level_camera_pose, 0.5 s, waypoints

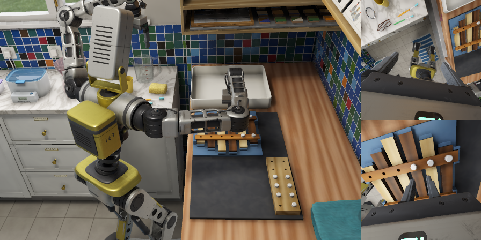R 188 1037 1403, 0 100 0, 100 0 -6, 28. L -229 705 1515, 0 100 0, 79 0 -62, 110. Base. Camera 1132, -3 60 80, 100 6 0
R547759601500600500600500494028 L443676629500600500579500438110 B500500500

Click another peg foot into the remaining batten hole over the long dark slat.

R562758558500600500600500494029
